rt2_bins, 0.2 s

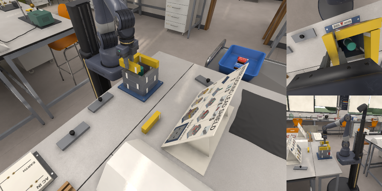R 347 -121 186, -1 0 -100, 0 100 0, 25. Base. Camera 820 -595 644, -44 54 -72, 79 61 -3

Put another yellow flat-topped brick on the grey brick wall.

0 129 130 115 128 128 128 255 128 128 128
